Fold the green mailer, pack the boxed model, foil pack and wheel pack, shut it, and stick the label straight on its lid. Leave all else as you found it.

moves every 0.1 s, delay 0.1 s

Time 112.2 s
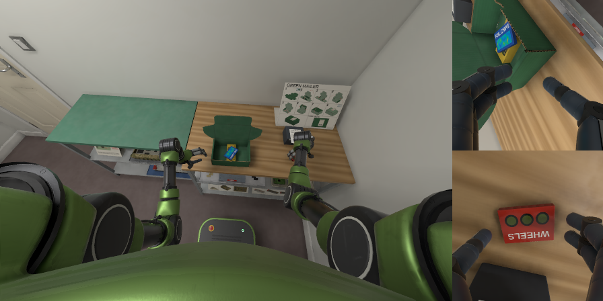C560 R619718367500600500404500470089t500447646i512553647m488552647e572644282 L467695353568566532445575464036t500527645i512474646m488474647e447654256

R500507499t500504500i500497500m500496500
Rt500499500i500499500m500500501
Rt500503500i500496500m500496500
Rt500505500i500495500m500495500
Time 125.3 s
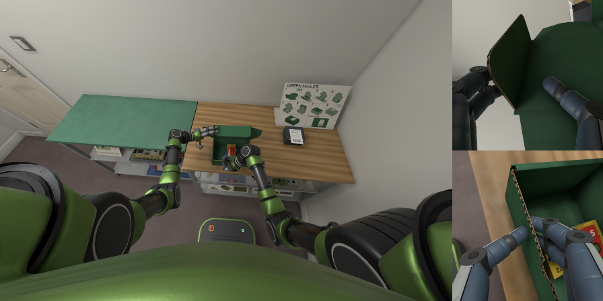C560 R500707351451574545530466589000t500494643i512507646m488508646e554653258 L491674386597480514513590541046t500529646i512464647m488469647e444646289

L501508504t500511500i500503499m500498499
L499501496t500511500i500503499
L498495491500500501500t500512499i500500499m500500499
Rt500522488i500478488m500477488 L497491489t500511499i500499499m500499499
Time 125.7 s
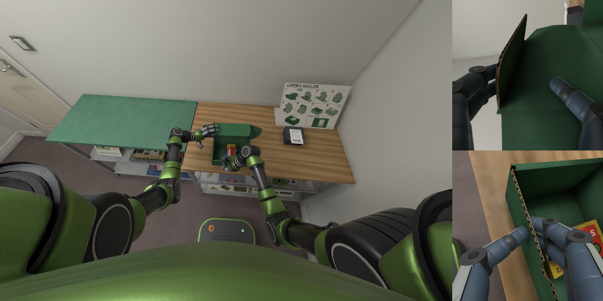C560 R500707351451574545530466589000t500494643i512507646m488508646e554653258 L491677387597483517512595529057t500537646i512464647m488462647e444646290

Rt500517491i500483491m500483491 L497489489500500502500t500511499i500497499m500496499
Rt500506498i500494498m500494498 L498487492497500502500t500506500i500497499m500495500
Rt500500499i500501500m500501500 L499486495493500502500t500500501i500497499m500495500
Rt500499500i500502500m500502500 L499485498488500501500t500496500i500498499
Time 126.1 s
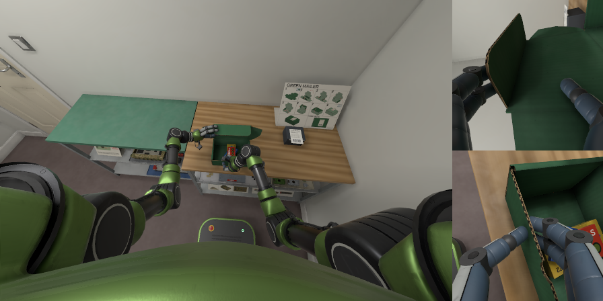C560 R500707351451574545530466589000t500493644i512507646m488508646e554653258 L490674384597485517510595529074t500550645i512458646m488459646e444648285

Rt500501499i500499499m500499499 L499484501484500501500t500497500i500497499m500496500
Rt500500499i500500499m500500499 L498486502482500501500i500497500
R500498499t500497500i500503500m500503500 L494487503482500502500t500501500m500497500
R500491499t500487501i500513500m500512500 L483491502484498501500i500499501
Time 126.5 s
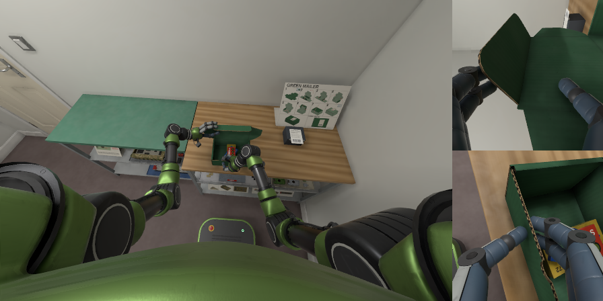C560 R500707351451574545530466589002t500491644i512509646m488510646e554653257 L489669384597490520508599513075t500547645i512454645m488455646e444647285

R500482499t500490501i500508500m500507500 L469494502487497501500t500502500i500499501m500498500
R500472499t500488501i500511500m500510500 L451496503488496501500
R504464499500500502500t500496501i500504500m500504500 L441498504488495500500t500499500i500501500m500501500
R526457497499500511500t500493501i500507500m500508500 L451502504481492494500t500495500i500504500m500504500
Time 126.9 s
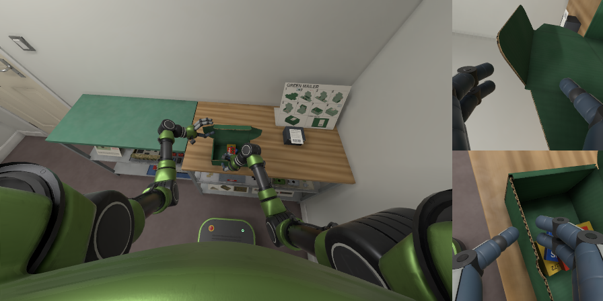C560 R500701351451574545530466589024t500479645i512520646m488520646e554653257 L477667386597496525506600494079t500548645i512452647m488453646e439646289

R552454496499501522500i500505500 L470506503474489486500t500496500i500503500
R570456498503505533500 L486508503468487481500t500496500i500503500
R575461503508510539500 L493509503466487480500t500488499i500510500m500510500
R572471509511513540500 L494509503465488480500t500496500i500505500m500505500
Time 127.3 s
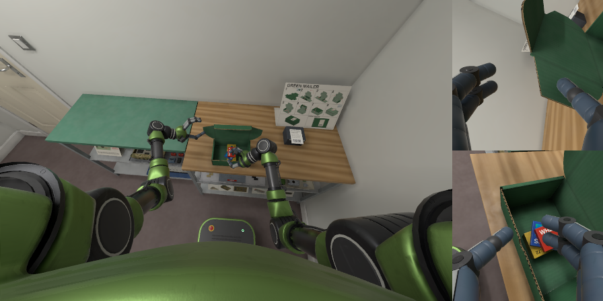C560 R516686350434559547541475588035t500474646i512525646m488526646e559654252 L467669388591491539524591466070t500544645i512456646m488457646e436645290

R567481516512514538500 L493509504464489480500t500495500i500505500m500505500
R564489525512514534500 L492509504464490480500t500499500
R563493534511514529500 L492510505464491481500t500492500i500506500m500505500
R562496544509513523500 L492509505464492481500t500496500i500505500
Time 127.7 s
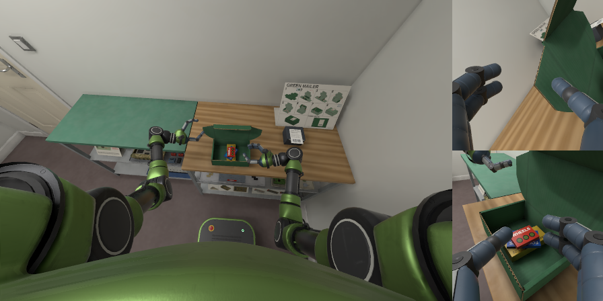C560 R538678357426520564562487577036t500473646i512526646m488526646e563653256 L463672390583491555548561438058t500537645i512462647m488462646e435644291

R562497553506511517500 L492509505463494481500t500495500i500508500m500508500
R560497563501508511500 L492508504463495481500t500496500i500505500m500505500
R555497566496506507500 L492508504465497482500t500496500i500505500m500505500
R537497549495504503500 L495505502476498487500t500496500i500505500m500505500
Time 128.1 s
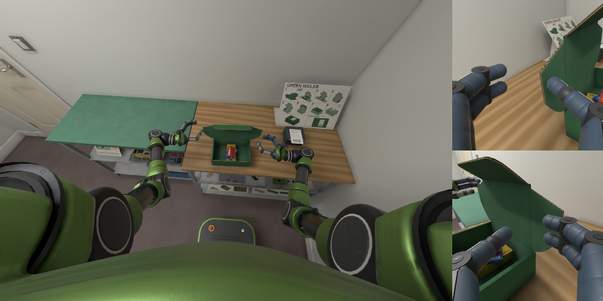C560 R559677376431502573573496569036t500473646i512526646m488526646e576646277 L460675392577500564563518424045t500531645i512469647m488469646e433642294

R519498525 L497502501t500498500i500502500m500502500
Lt500491498i500507499m500507499
Lt500499500i500502500m500502500
Lt500495499i500505499m500505499
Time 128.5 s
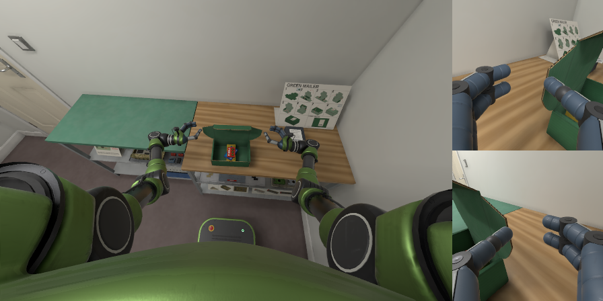C560 R566677385433503574574500567036t500473646i512526646m488526646e580642284 L459677392577503564564500423038t500527645i512472647m488473646e432642294

Lt500503501i500499500m500499500
hold
Lm500498501
R499500500 L500499500
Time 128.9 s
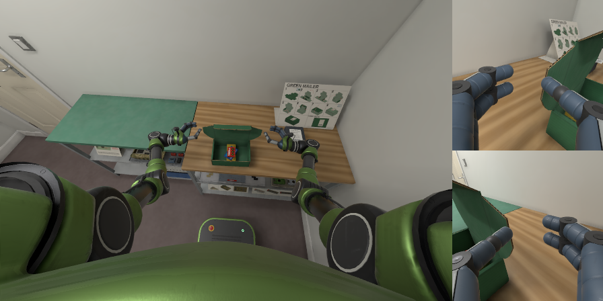C560 R567677385433503574574500567036t500473646i512526646m488526646e580642284 L459677393577503564564500423034t500526645i512475646m488475646e432641295

hold
hold
hold
R486499497500498500500t500503500i500497500m500497500 L513499496500502500500t500497501i500503501m500503500
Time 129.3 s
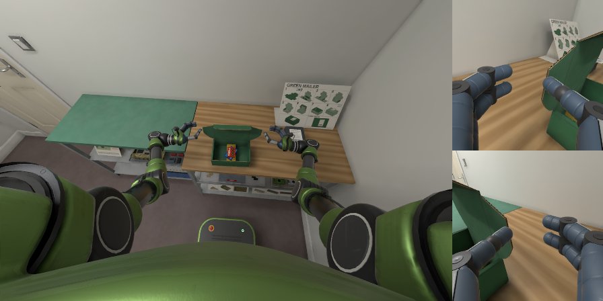C560 R566677385433504574574500567036t500473646i512526646m488526646e580642284 L459677393577503564564500423036t500527645i512474646m488474647e432641295

R473499496500495500500t500504499m500498500 L525499492500505500500t500497499i500502500m500503499
R465500496500494500500t500503500m500497500 L533499490500506500500t500497500i500502500m500503500
R467499498500494500500t500505500i500495500m500496500 L532499491500506500500t500495500i500505500m500505500
R471500499500495500500m500496500 L529499495500505500500
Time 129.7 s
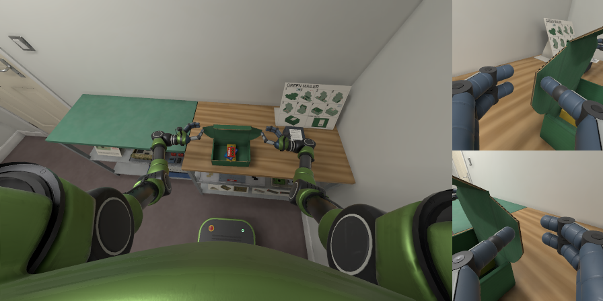C560 R558677384430504571571500570030t500476645i512523646m488524646e576643284 L467677391580503560560500420031t500524645i512476646m488477646e435643294

R475499501500495500500t500505500i500495500m500496500 L524499498500504500500t500496500i500505500m500505500
R484499501t500505500i500495500m500496500 L516499499t500495500i500505500m500505500
Rt500505500i500495500m500496500 Lt500495500i500505500m500505500
Rt500505500i500495500m500496500 Lt500495500i500505500m500505500
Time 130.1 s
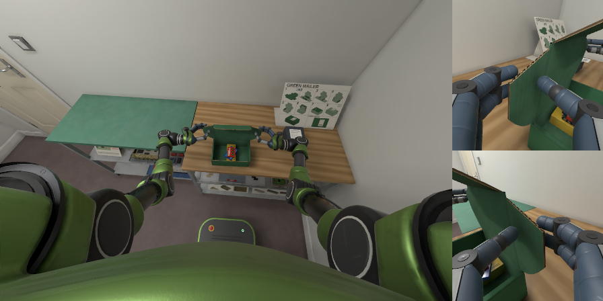C560 R550677385426504568568500574021t500481645i512518646m488520646e575642285 L475677390582503557557500418021t500520645i512481647m488482647e437643294

R499499498t500505500i500495500m500496500 Lt500495500i500505500m500505500
Rt500505500i500495500m500496500 Lt500495500i500505500m500505500
Rt500505500i500495500m500496500 Lt500495500i500505500m500505500
Rt500505500i500495500m500496500 Lt500495500i500505500m500505500
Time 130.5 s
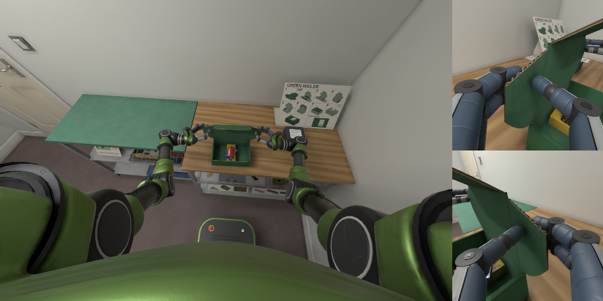C560 R550677385426504567567500574010t500487645i512513647m488515646e574642285 L475677390582503557557500418010t500513645i512487647m488487647e438643294

Rt500505500i500499500m500495500 Lt500499500i500505500m500506500
Rt500500499m500495500 Li500505500m500501500
Rt500504498i500495498m500497499 Lt500495498i500503498m500504498
Rt500510495i500489496m500493497 Lt500487495i500507497m500508496
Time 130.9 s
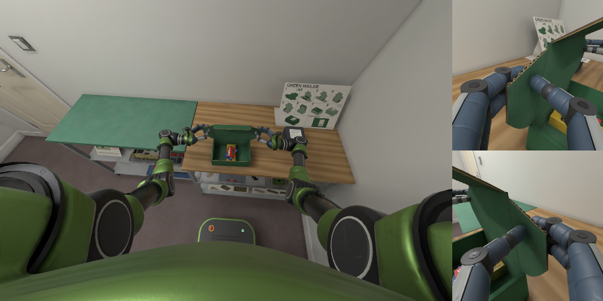C560 R550677385426504567567500574004t500491646i512512647m488512647e574642285 L475677390582503557557500418004t500512646i512491647m488490648e438643294

Rt500516492i500485494m500489495 Lt500482491i500511494m500513494
Rt500516492i500486494m500489495 Lt500483491i500512494
R500499498500502500500m500489495 L500500498500499500500t500484492i500513494m500513494
R498499491498508498500 L501500492498492502500m500513494
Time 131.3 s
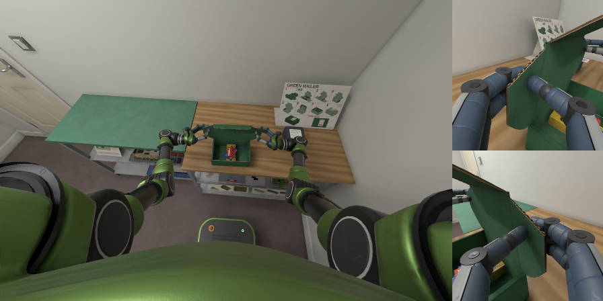C560 R550677385426504567567500574000t500493644i512509647m488510646e574642285 L475677390582503557557500418000t500508644i512492646m488491647e438643294

R494499484497516497500 L503500484497484504500t500486493
R491499480496522496500 L506499478496478504500
R489499479496525497500 L509499478496475504500
R487499484496526498500t500512494i500486494m500487494 L511499482496474503500t500487494m500515493
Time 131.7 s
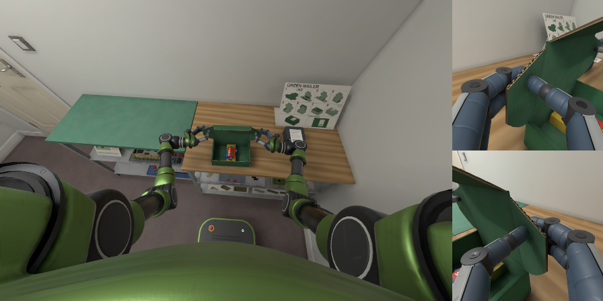C560 R548677381440509579579500561000t500495643i512509647m488512646e566651266 L476677386571509570570500429000t500507643i512492646m488490647e443651275

R486499488496526498500 L513499486497474502500
R484499490497526499500 L514499488497474501500
R483499491497526499500t500509496i500485493m500486494 L516500488497475501500t500490496i500514494m500517493
R482499492498526500500 L517500490497475501500
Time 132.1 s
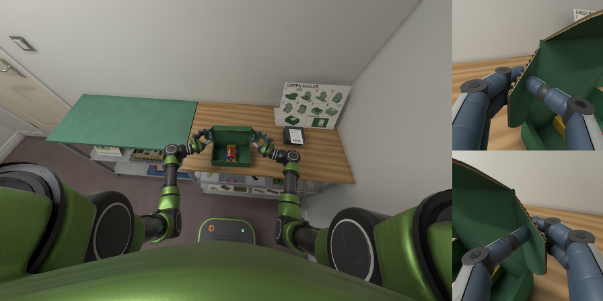C560 R545677378466514593594500534000t500496643i512510647m488511646e559654247 L479677383546514588588500453000t500505643i512491646m488490647e448654255

R482500494498525500500 L517500492498474500500
R482500497499525500500 L518500494498474500500
R483500498499524500500 L517501495499476500500t500488494m500514494
R487500499499517500500 L513500496499483500500
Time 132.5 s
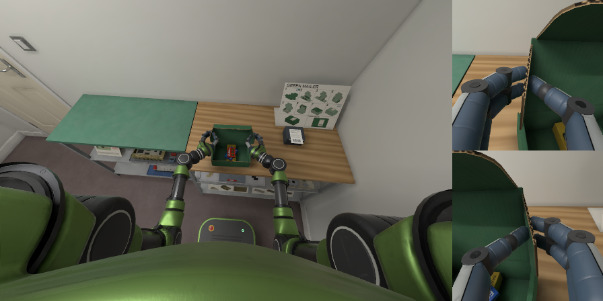C560 R541677377492516598600500508000t500495643i512509647m488510646e558654239 L483676382521516596598500478000t500507644i512492646m488492646e448654247

hold
R497500500500503500500
hold
L502501498
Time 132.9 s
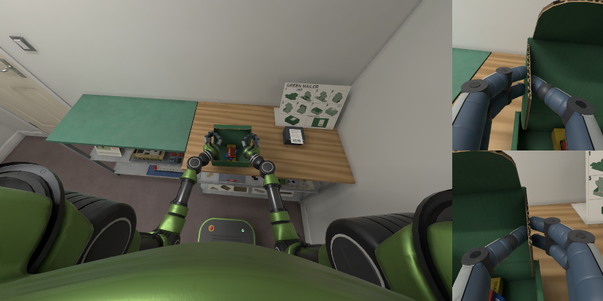C560 R538677377507517598600500493000t500495644i512509646m488509645e559654236 L486676381506517598600500494000t500507644i512492646m488492646e446654244

hold
R498504492 L502504491
R497510481502499500500 L501511479502500500500
R497517471503499500500 L500518470503501500500
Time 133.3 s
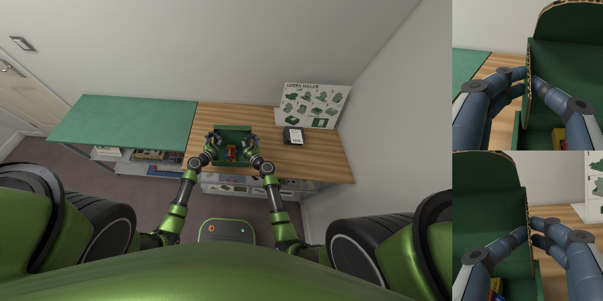C560 R538677376507517598600500493000t500495644i512509646m488509645e559654235 L486677380506517598600500494000t500507644i512492646m488492646e446654243

R498523468505498499500 L499524467505502500500
R499527471506496499500 L498528469506504500500
R500529475507495499500 L497530474507506499500
R501530480508494500500 L497531479508507499500
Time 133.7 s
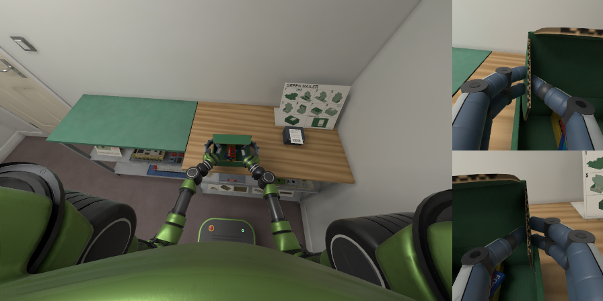C560 R537685366504509599600500496000t500494644i512509646m488509645e559653228 L485685369510509599600500490000t500507644i512492646m488492647e444653236

R501530484510494500500 L497531484509506499500
R501528488511493500500 L497530488510506499500
R501526491512493500500 L497527491511507498500
R501519494510494500500t500506498i500493498m500495498 L498521493510506498500t500494497i500506497m500507496
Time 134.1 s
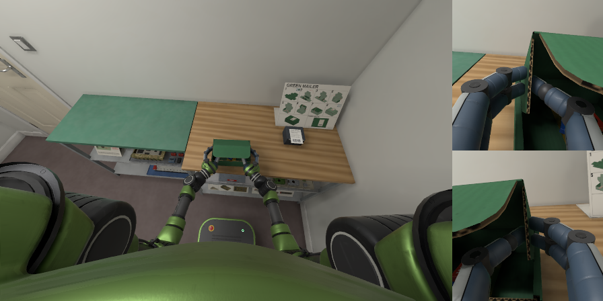C560 R538694360496497600600500504000t500494644i512508646m488509645e558653230 L484694364517497598598500483000t500507644i512493646m488492647e446653238

R501512496t500501500i500500501m500499500 Lt500499500i500500501m500501500
R500505498503498500500t500499499i500502500m500502500 L499507498t500501500i500498501m500498500
R500501499t500498499i500503500m500503500 Lt500502499i500496500m500497500
Rt500497499i500504499m500504499 Lt500503500i500496500m500496500
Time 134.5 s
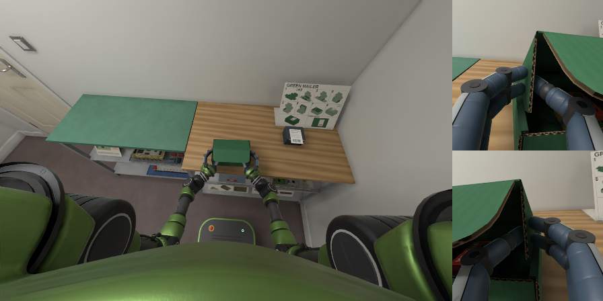C560 R538697359493491599600500507002t500491644i512510646m488511646e558654233 L484697363520491598598500480002t500510645i512491646m488490647e447654241

Rt500492500i500506500m500506500 Lt500507500i500493500m500492500
Rt500492501m500505501 L500499499t500508501
Ri500504501 Lt500506501
Rt500497501 Li500497500
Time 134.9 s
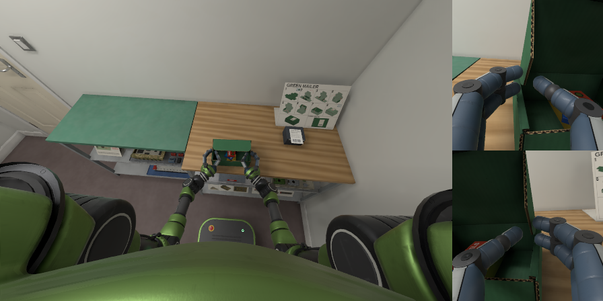C560 R538697359493491599600500507015t500484645i512515646m488516646e558654233 L484697363520491598598500480016t500517645i512485646m488483647e447654241

hold
R500498494497499500500t500495500i500505500m500504500 L499498494498501500500t500504500i500495501m500497500
R500495484493498500500 L496495485493503501500
R504492478489496499500t500494500i500506500m500506500 L492491479489504502500t500506500i500494501m500495500
R511489479487494498500 L488488479487506503500t500504500i500496500
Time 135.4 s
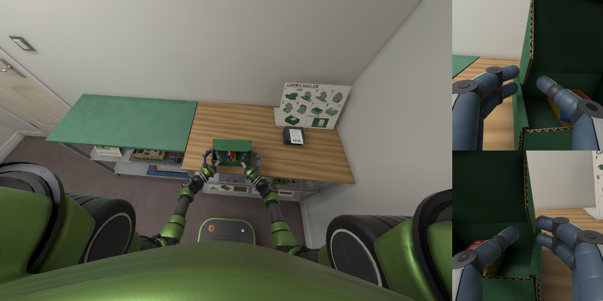C560 R538697356491496600600500509024t500479645i512520646m488519646e557653227 L483696360522496597597500478024t500521646i512480647m488480647e447653234

R521486485486493498500t500496500i500505500m500505500 L481486485487508504500t500504500i500495500m500495500
R530485491486491498500t500497500 L470485494487509504500
R532488503489490492500t500500501i500501500m500501500 L473480489495518509500t500505500i500495500m500495500
R527493521496488482500t500501500i500499500m500499500 L489471474511532515500
